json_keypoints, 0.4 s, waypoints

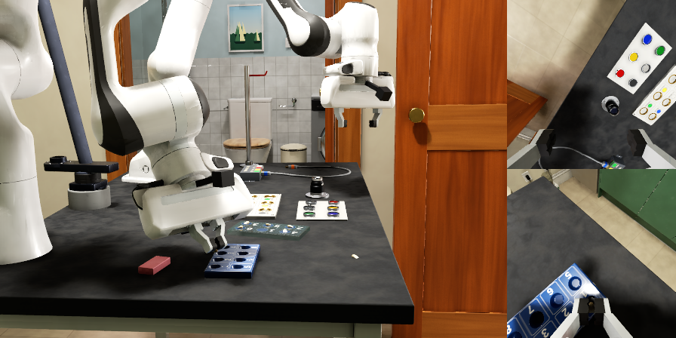R 468 -379 53, 53 -34 -78, -54 -84 0, 6. L 625 215 188, 0 -10 -100, -72 -69 7, 80. Camera 797 -1232 334, -29 94 -18, 96 29 -2
{"right": {"points": [404.2, -339.1, 146.4, 475.0, -368.5, 53.2, 461.0, -390.4, 53.0]}, "left": {"points": [625.4, 227.0, 307.5, 589.5, 180.5, 191.5, 661.3, 249.8, 184.6]}}

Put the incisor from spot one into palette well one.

{"right": {"points": [403.0, -338.4, 134.3, 473.2, -368.7, 41.1, 460.3, -388.9, 40.9]}, "left": {"points": [625.4, 227.2, 307.5, 589.5, 180.6, 191.6, 661.2, 249.9, 184.7]}}
